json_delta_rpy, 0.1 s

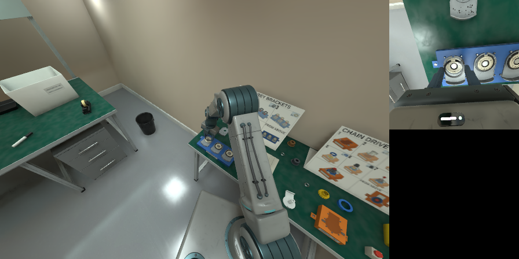R 527 300 57, -1 1 -100, -31 -95 0, 51. Base. Camera -5 181 768, 60 25 -76, 39 -92 0

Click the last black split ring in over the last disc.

{"arm": {"position": {"x": 0.0, "y": 0.4, "z": -0.8}, "rotation": {"roll": -0.2, "pitch": 0.1, "yaw": 0.1}, "grip": 0.41}}
